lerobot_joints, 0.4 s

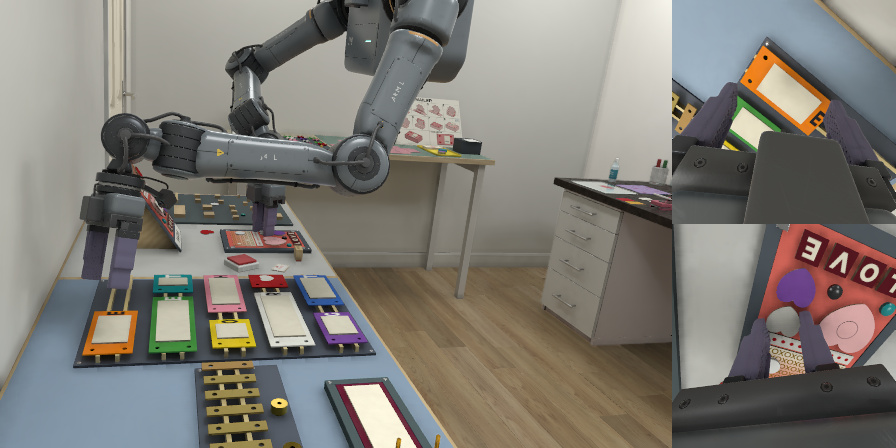R joints 54 33 -105 113 -67 -41 135, 250 -129 845, 0 0 -100, -50 87 0, 33. L joints 19 16 -6 80 1 -91 26, 567 390 927, 13 30 -95, 45 -87 -21, 94. Torso joints 636. Base. Camera 475 1273 1276, -27 -92 -27, -96 25 10
{"right_j1.pos": 54.2, "right_j2.pos": 33.2, "right_j3.pos": -105.3, "right_j4.pos": 112.6, "right_j5.pos": -67.2, "right_j6.pos": -40.8, "right_j7.pos": 135.2, "right_grip.pos": 35, "left_j1.pos": 19.4, "left_j2.pos": 16.3, "left_j3.pos": -6.3, "left_j4.pos": 80.3, "left_j5.pos": 1.2, "left_j6.pos": -91.3, "left_j7.pos": 26.2, "left_grip.pos": 100, "t1.pos": 636.0, "forward.pos": 0.0, "left.pos": 0.0, "turn_left.pos": 0.0}

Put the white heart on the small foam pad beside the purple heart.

{"right_j1.pos": 54.1, "right_j2.pos": 33.2, "right_j3.pos": -105.2, "right_j4.pos": 112.6, "right_j5.pos": -67.2, "right_j6.pos": -40.9, "right_j7.pos": 135.2, "right_grip.pos": 51, "left_j1.pos": 19.4, "left_j2.pos": 16.3, "left_j3.pos": -6.4, "left_j4.pos": 80.3, "left_j5.pos": 1.2, "left_j6.pos": -91.3, "left_j7.pos": 26.2, "left_grip.pos": 100, "t1.pos": 636.0, "forward.pos": -0.2, "left.pos": -0.2, "turn_left.pos": 0.0}
